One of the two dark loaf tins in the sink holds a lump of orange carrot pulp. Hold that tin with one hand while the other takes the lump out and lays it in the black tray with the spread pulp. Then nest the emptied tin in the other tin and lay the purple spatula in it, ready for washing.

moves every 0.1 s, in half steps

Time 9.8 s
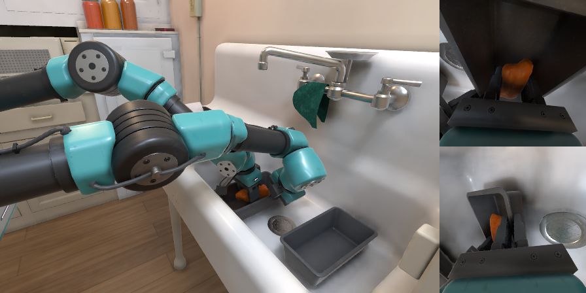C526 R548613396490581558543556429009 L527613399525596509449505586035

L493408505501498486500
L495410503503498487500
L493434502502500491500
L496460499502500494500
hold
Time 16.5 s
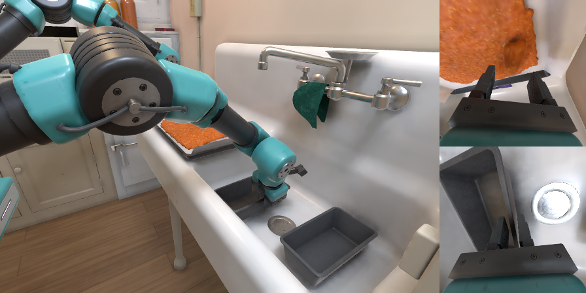C526 R538613389507593537549528418020 L466566498532594512498488599062

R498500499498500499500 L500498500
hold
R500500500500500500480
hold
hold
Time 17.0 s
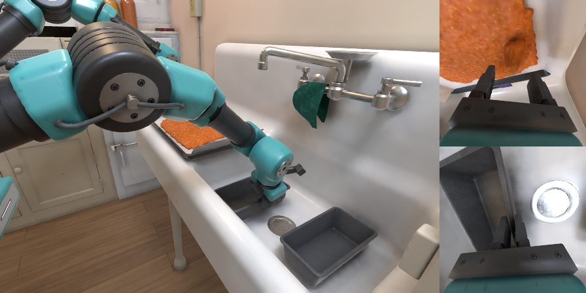C526 R538613389508593536550528418010 L466566498532594512498488599062

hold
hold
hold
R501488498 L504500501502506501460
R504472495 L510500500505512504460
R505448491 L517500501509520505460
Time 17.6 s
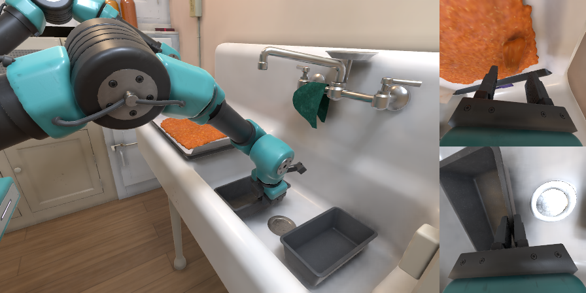C526 R538611389508593536550527418009 L467566498532594512503487599048

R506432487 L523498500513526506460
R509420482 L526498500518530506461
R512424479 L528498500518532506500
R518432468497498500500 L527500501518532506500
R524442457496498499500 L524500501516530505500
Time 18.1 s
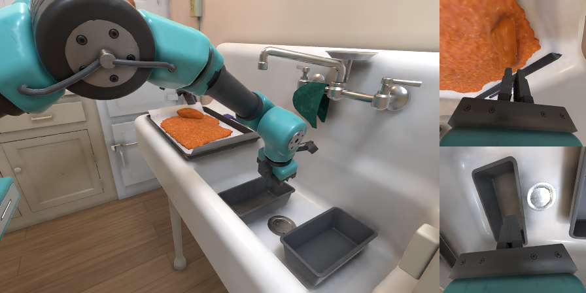C526 R541592383508593535550527418000 L474566498530594517530473591003

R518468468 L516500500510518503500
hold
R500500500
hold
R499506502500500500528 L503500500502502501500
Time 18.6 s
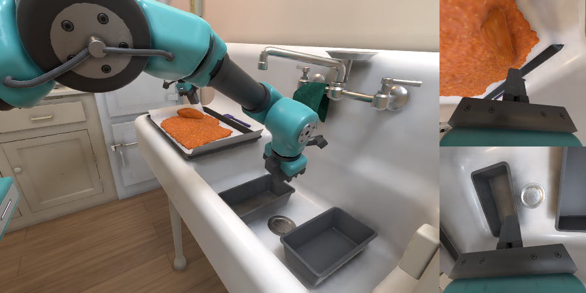C526 R543587379508594534550526418000 L476566498530593519538470587000

R496520502 L506500499503506502500
R493540505500500497500 L510500500506512502500
R487562510498500496500 L517498501510520503500
R484576513497498495500 L524500501513528506500
R487576513497498495500 L527500501517530508500
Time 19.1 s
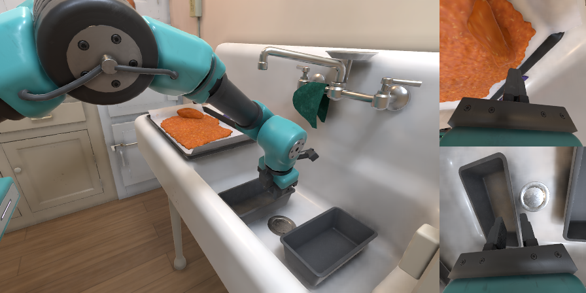C526 R541600381510594533551523417028 L480565498530593522552465578000

R492566514 L527500501518532506500
R497556513 L527498501518532506500
R503542512 L524498501516530505500
R504528508 L521500499512522504500
R501516506 L513500500508514503500
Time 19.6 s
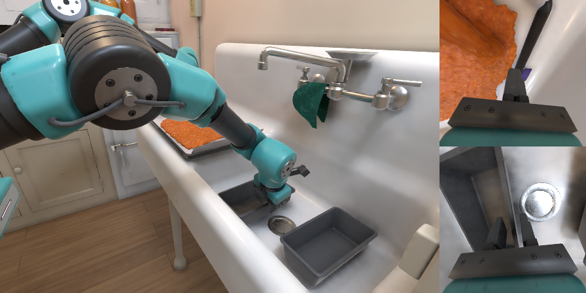C526 R540613384511594532552522417028 L486565498531591527571458557000

R500508503 L506500499504508501500
hold
R500500500 L500498500500500500500
R500500500500500500472
R500500500 L500500500
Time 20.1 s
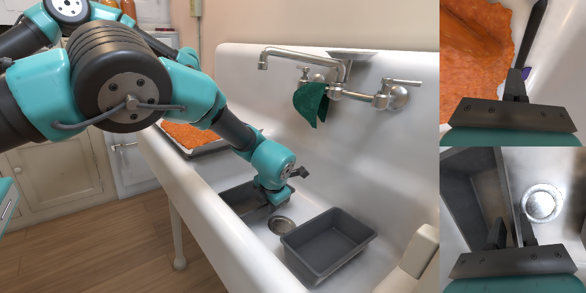C526 R540614385512594532552522417024 L487565498532591528574458552000

hold
hold
hold
hold
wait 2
R501488498 L504500501502504501500
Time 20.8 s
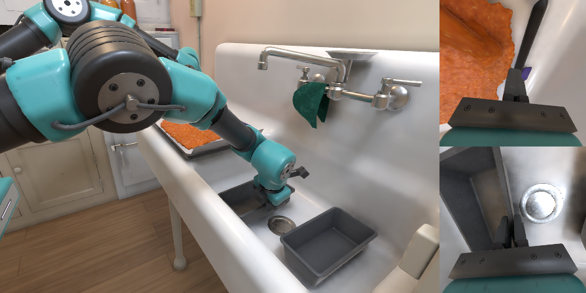C526 R540615385511594532552522417009 L487565498532591528574458552000

R504474495 L510500500506510502500
R506450492501500498500 L516500500512520504500
R506432489 L523500500513526506500
R508422486 L527498501515530507500
R511422483 L527500501518532506500
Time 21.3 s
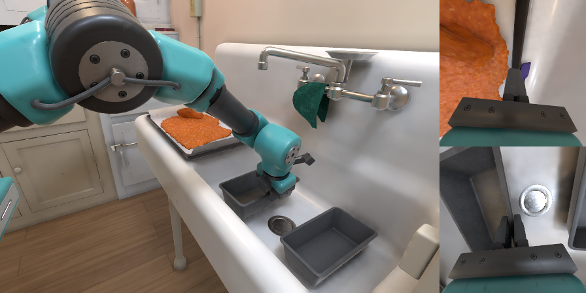C526 R541601382512594532552521417009 L492565498533589531584457533000

R517426472501500498500 L527498501518532506500
R524432463 L528500500518532506500
R533444449502502497500 L528498500518532506500
R540452440504502495500 L527498501518532506500
R549468434501502496500 L528500500517532508500
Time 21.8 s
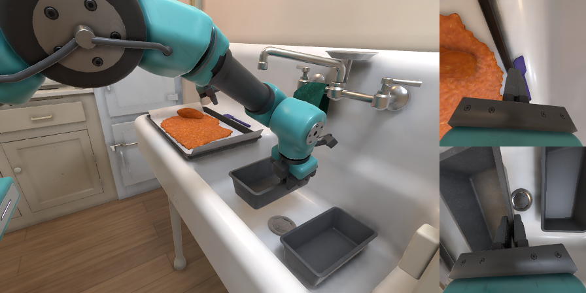C526 R548586373515593533552521417009 L499564499537586535591459502000

R557480435 L526504500517534508500
R561494436498502499500 L524506499518534506500
R565502437497502500500 L523508500518532506500
R566510440497502500500 L523510500518532506500
R563514443497502500500 L520510501518532506500
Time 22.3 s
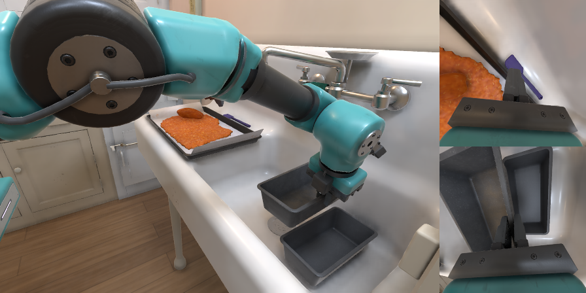C526 R564583355516594530552518416009 L506566499542583537589469468000

R558516446496502502500 L520510501516532505500
R554518451496502502500 L521512499517532508500
R541516464 L521510499517532508500
R525508479500502500500 L521508499518532506500
R513502490 L522510502518532506500
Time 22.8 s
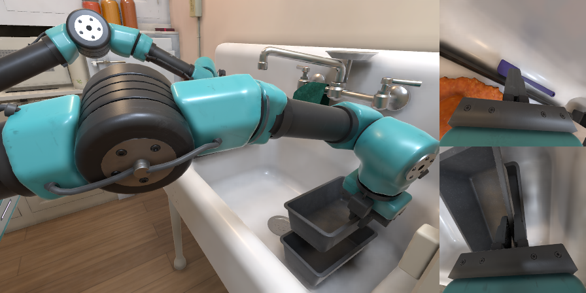C526 R577587342516595527550516415009 L511569498548580536577482438000

R504500495 L521512499518532506500
L520510498516532505500
L518508499513528506500
L516508500511522506500
L510504500508514503500
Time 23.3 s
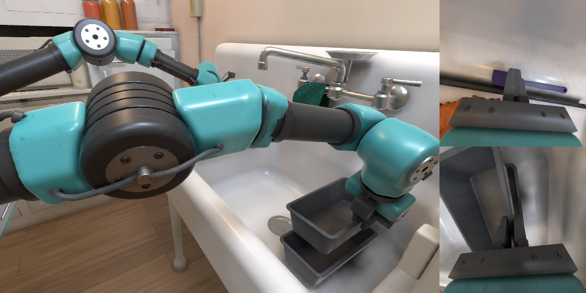C526 R578588342516595527550516415009 L517572498553578534555498417000

L503500500504508501500
L500502500
hold
hold
R497510500 L501508498501498498500
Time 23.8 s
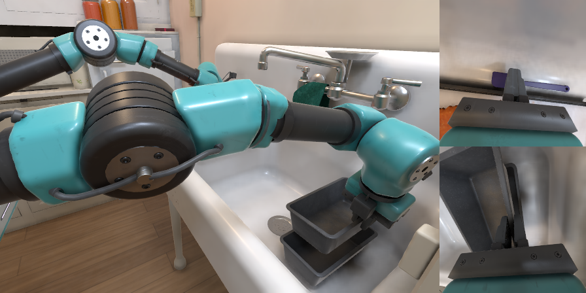C526 R578588342516595527550516415009 L517572498554577534552500415000

R497524500502502501500 L501516498
R494542501 L503522500501500498500
R494552501 L504522501500500497500
R496558499502500501500 L502520501
R498554499 L502512501
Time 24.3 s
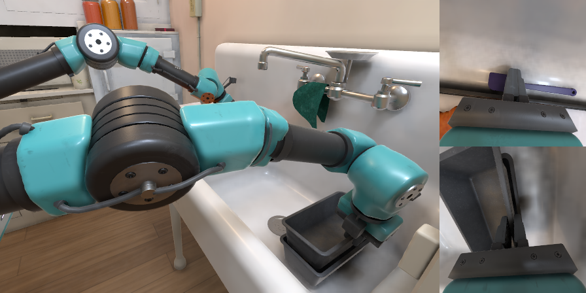C526 R577601341516595527549516414009 L518577498555576534553500415000

R500544500502500501500 L504504495
R498536499 L510504487500502500500
R500524497 L518502474500504500500
R501512498 L524502463500504500500
R500506500 L530502452500506500500
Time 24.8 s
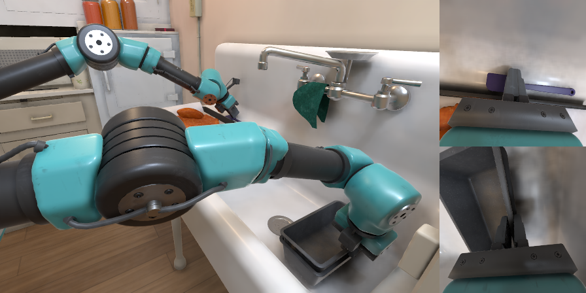C526 R577608341516595528549517414009 L522577492556576533551500414000

R500502500 L533504445500508500500
L533504442501508498500
L534504440501508498500
L533504445500508500500
L535502443500508500500
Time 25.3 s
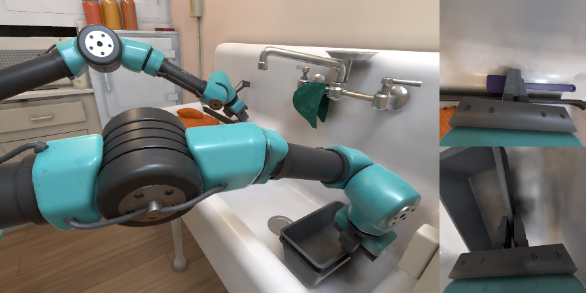C526 R577608341515595528549517414009 L531577477559575529544500410000

L536502442500508497500
L533502445500508497500
L531504451500508500500
L525502459500506500500
L520502468500504497500
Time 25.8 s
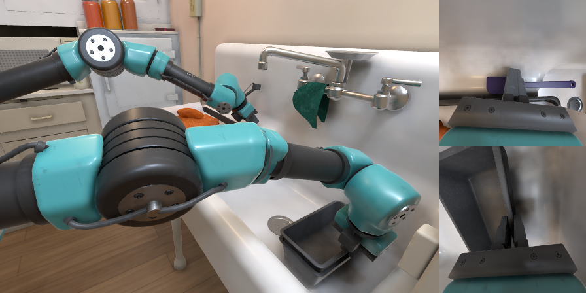C526 R577608341516595528549517414009 L539577464561575526538500408000

L512502482
L502492491500502500500
L495480496
L493470502
R500502500500500500517 L493472502
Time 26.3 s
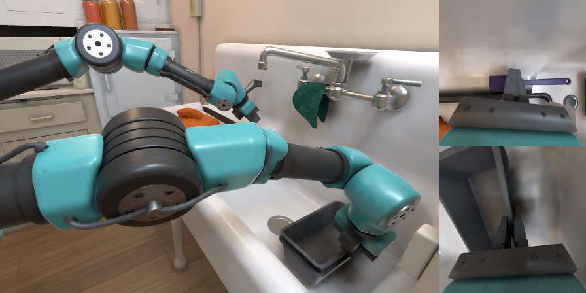C526 R577608341516595528549517414010 L539573462562574525537500407000

L494482501
hold
hold
hold
hold
R497488498 L497490498500500500540
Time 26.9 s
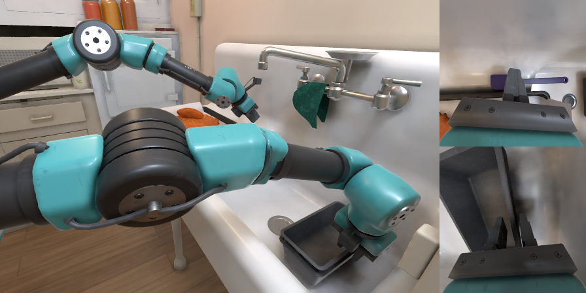C526 R577609341516595528549517414026 L538571462562574525537500407000

R495476493500500500506 L491478495500500500540
R489460494498498499500 L482460491500500500540
R480454502497494495500 L470448489500500500540
R467454520495486491500 L451444494500500500540
R453464537493478487500 L433452503499500502500
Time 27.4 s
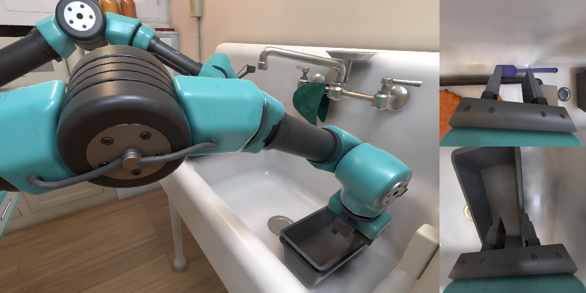C526 R571598343518595526556512418032 L530559460562574525537500407044

R447472550492472484500 L416464515498502503500
R442474556492470481500 L403472523496502502500
R443478559491470480500 L396476528496502502500
R442478561491468480500 L395476526498502503500
R444480558489470481500 L398478526498500503500
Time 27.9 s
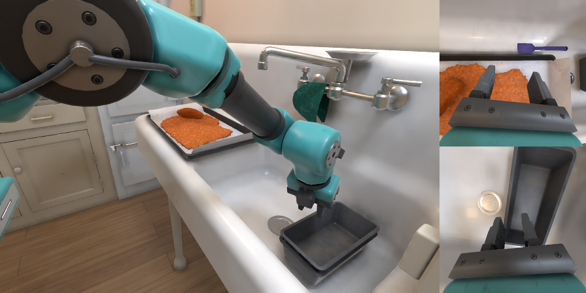C526 R556592359528593524577493437032 L503552466561576522536499407062

R443478559489470481500 L395482526498500503500
R443478559492470481500 L395488526495502503500
R446478559492470481500 L395492526
R449480561491470480500 L394494528498502503500
R458482566491468480500 L394496528498502503500
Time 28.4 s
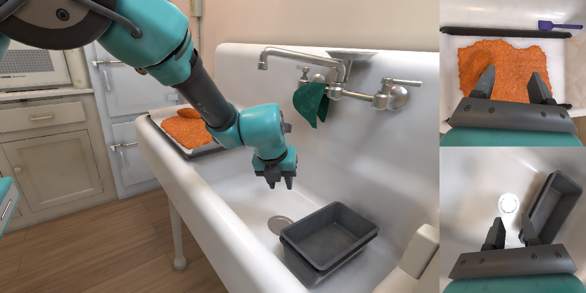C526 R542586375538589525588473462032 L475549474560578520535497406062

R481488569491470480500 L399496525498502503500
R500490577491470480500 L405498524498500503500
R517496582491470480500 L429500518498500503500
R525496584492470481500 L456500511
R528498584491470480500 L479500504
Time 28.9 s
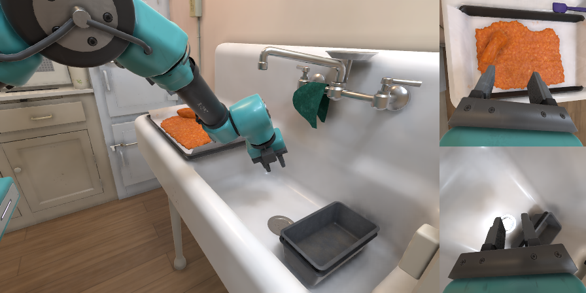C526 R544584396546584530588454491032 L455548479558579518534496406062

R526494587492470478500
R527496582491470480500
R522492581491470480500
R515486578491470480500
R507478575491468480500
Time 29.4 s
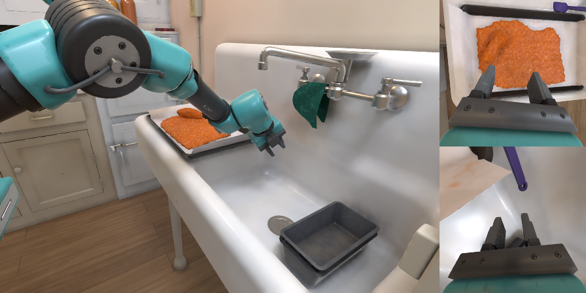C526 R549582416552578535578440517032 L455548479558579518534496406062

R501472567492470481500
R497474559492474484500
R498480544494480488500
R499486530496486492500
R499492514
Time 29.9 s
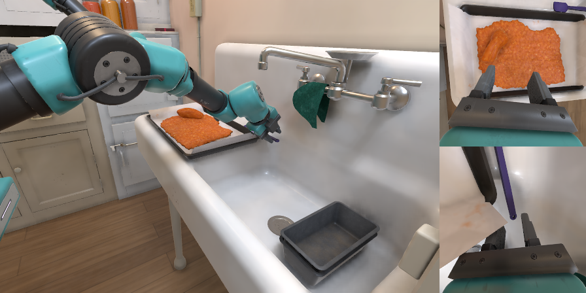C526 R548576431553573542563432537032 L455548479558579518534496406062

R499498504498498499500
hold
R500500500
R500500500
R503506502
R512514507
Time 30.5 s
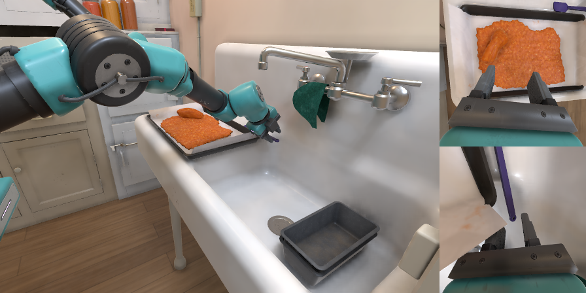C526 R549577431553573542563432538032 L455548479558579518534496406062

R517522514500500500497
R520526516
R519526515501500498500
R515520510
R511512506
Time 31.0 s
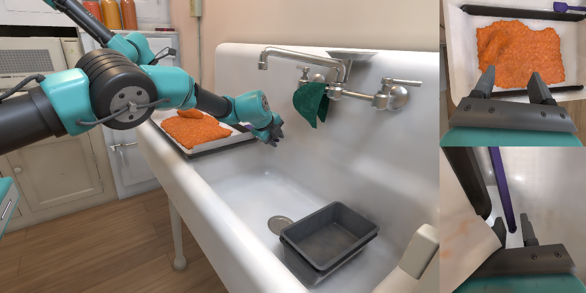C526 R553583434554573543563432537029 L455548479558579518534496406062

hold
hold
hold
R499500502500500500494
hold
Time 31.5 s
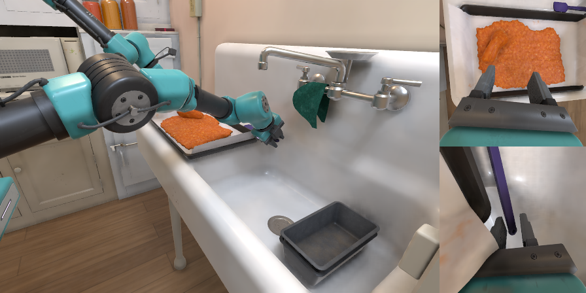C526 R554583435554573543563432537024 L455548479558579518534496406062

hold
R501500498500500500494
hold
R500500500500500500494
hold
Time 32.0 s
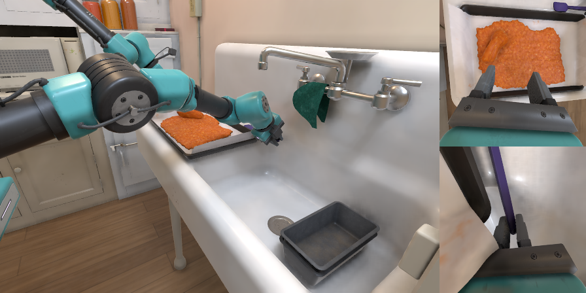C526 R554583435554573543563432537014 L455548479558579518534496406062

R500500500500500500495
R500500500500500500495
hold
R500500500500500500497
hold
R500500500499500502497
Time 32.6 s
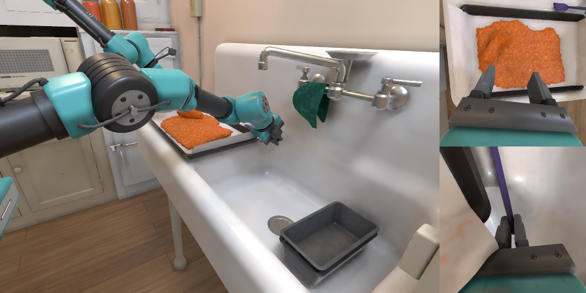C526 R554583435554573543563432537010 L455548479558579518534496406062

hold
R500500500498500499497
hold
R500500500
hold
R498496499
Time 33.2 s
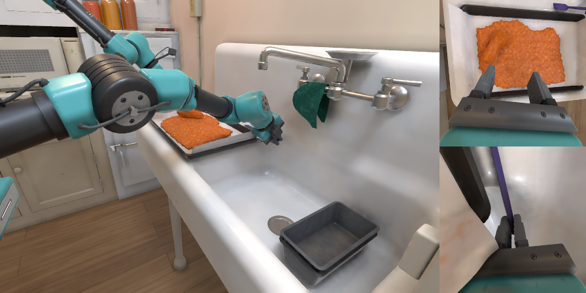C526 R554583435554573542563432538009 L455548479558579518534496406062

R494488495
R489474488502500501500
R482462481502502501500
R476458466502508504500
R473462450504516508500
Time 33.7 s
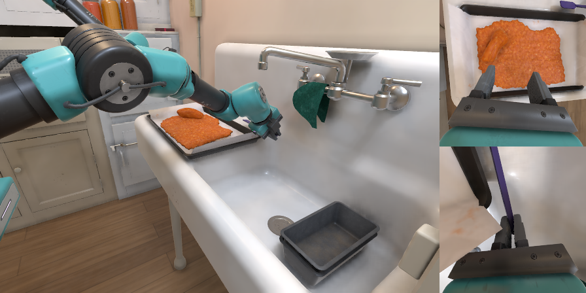C526 R550576430554573541565432535009 L455548479558579518534496406062

R470470435506524512500
R469478427506528515500
R470484422505532517500
R471490418505534517500
R471498418505534517500
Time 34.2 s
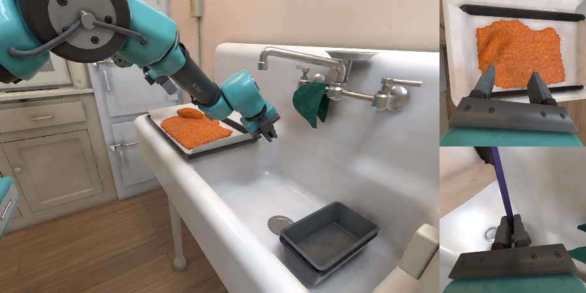C526 R542570411554579531579441513009 L455548479558579518534496406062

R473508418503534515500 L500500500
R473516418502534517500
R476518417502532517500
R476516417503534515500
R473518418503534515500
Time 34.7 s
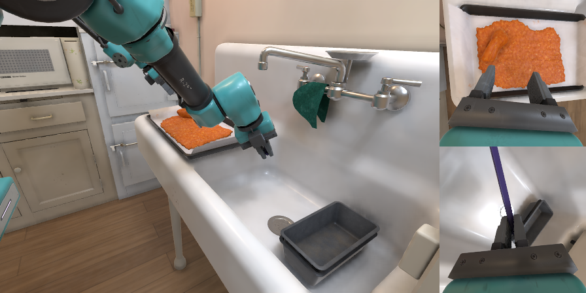C526 R535573390550585518587452488009 L455548479558579518534496406062

R476518420502534517500
R482520419502534517500
R495524429503534515500
R514528437503534515500
R531532445502532517500
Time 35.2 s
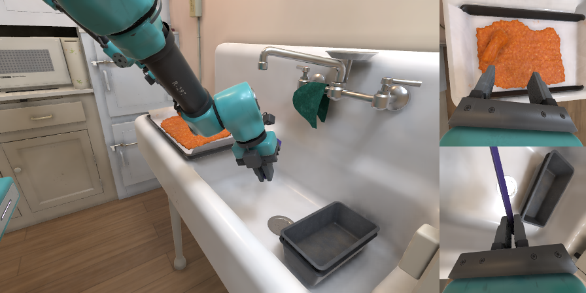C526 R532579368540592506583467456009 L455548479558579518534496406062

R541534448502532517500
R546534452500534516500
R547536453502534514500
R546534455502532514500
R546534452502534514500
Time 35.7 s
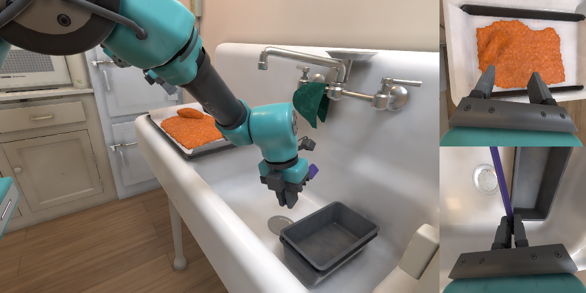C526 R544589355526596497570479431009 L455548479558579518534496406062

R546534452502534514500
R545532456502532514500
R537528463503526512500
R525518474502518507500
R514510486500510503500
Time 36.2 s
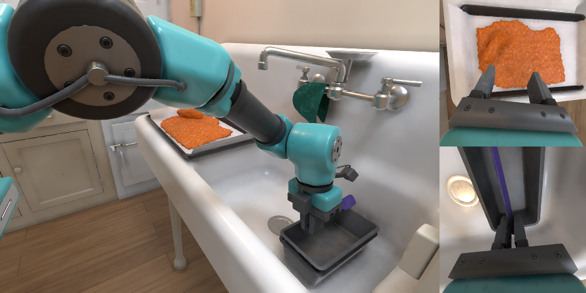C526 R554597344513599494551488415009 L455548479558579518534496406062

R507504495
R501502498
hold
hold
R498510499500500500495
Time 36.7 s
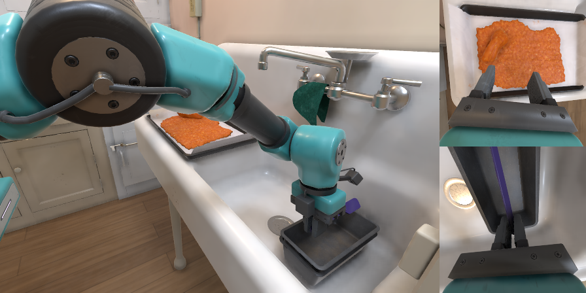C526 R555597344513599494550488414009 L455548479558579518534496406062

R495524496499502502500
R494544495
R492556497
R494562498
R497560500
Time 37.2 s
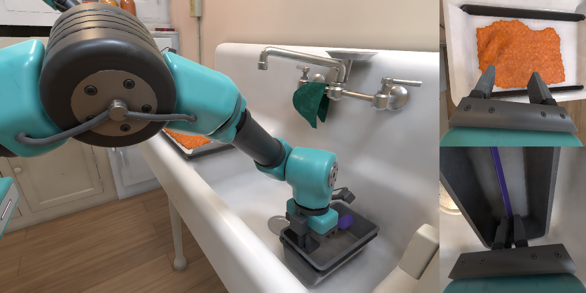C526 R553611343512599493550488414009 L455548479558579518534496406062

R500554500
R501542498
R501526498
R500516500500500500519
hold
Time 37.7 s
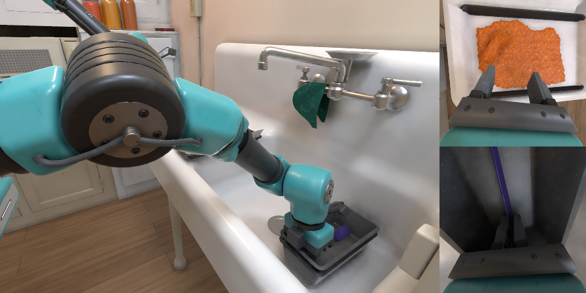C526 R554619343512599493550488414009 L455548479558579518534496406062

hold
hold
hold
hold
hold
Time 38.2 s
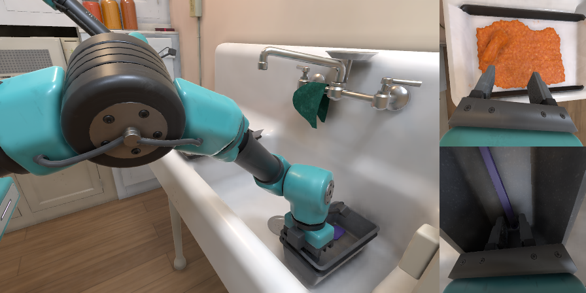C526 R554619343512599494550488414027 L455548479558579518534496406062

hold
hold
hold
R500492500498502499512
R500480500
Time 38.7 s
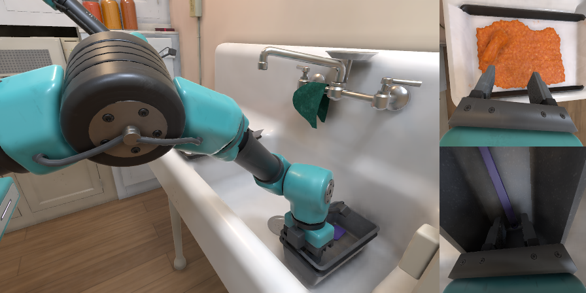C526 R554618343512599493549488414035 L455548479558579518534496406062

R500458500
R500440500500500500530
R502426501
R500426503501500498500
R499418504502500494500
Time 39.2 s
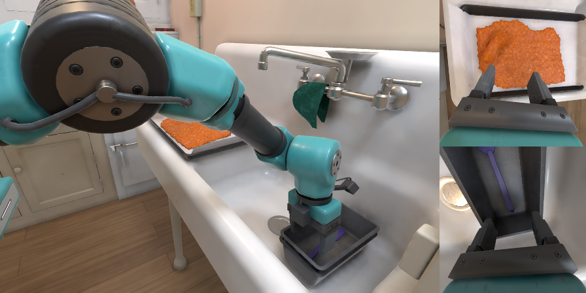C526 R554600343513599494549488414070 L455548479558579518534496406062

R496412505503500492500
R492410501503500490500
R484414495504500488500
R473422489508500483500
R465434483509498482500
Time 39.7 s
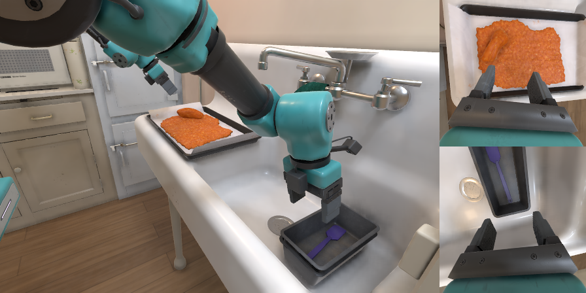C526 R549578342526597499547486413070 L455548479558579518534496406062

R467452484508498483500
R477470490506498489500
R489486494
hold
R500502500500500500500
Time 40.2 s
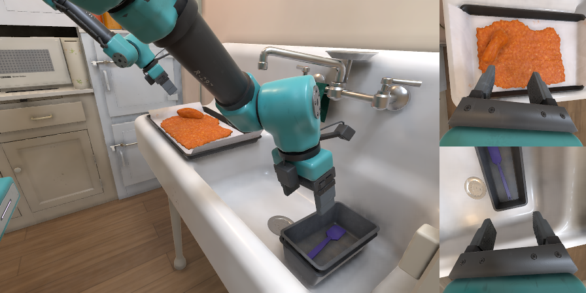C526 R545572340532595502547486413070 L455548479558579518534496406062

hold
hold
hold
hold
hold
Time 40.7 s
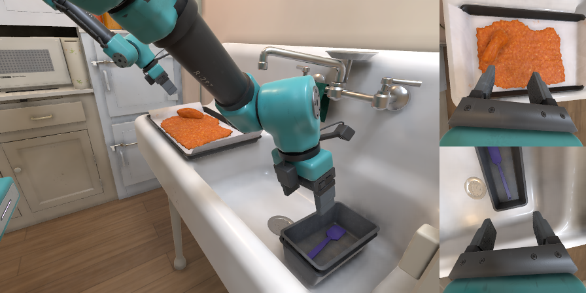C526 R545572340532595502547486413070 L455548479558579518534496406062

hold
hold
hold
hold
hold
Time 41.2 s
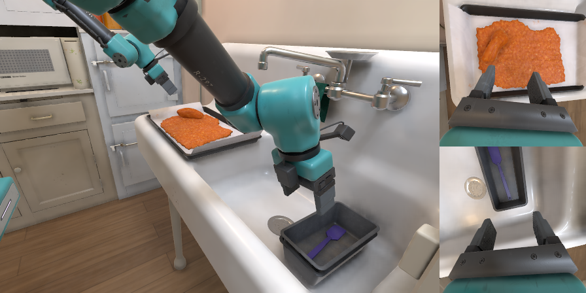C526 R545572340532595502547486413070 L455548479558579518534496406062

done
